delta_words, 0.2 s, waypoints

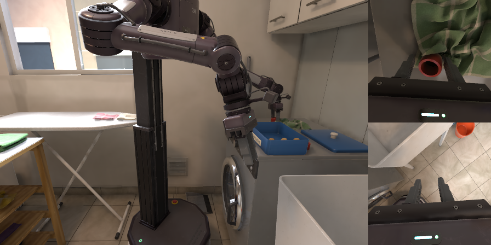R 176 245 468, 26 94 -23, -55 -5 -83, 34. L 620 383 1280, 10 99 0, 1 0 -100, 60. Base. Camera 407, 0 30 95, 100 0 0

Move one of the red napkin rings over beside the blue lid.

R right 0 L right 0 tipaway 0 close 23 B500500500
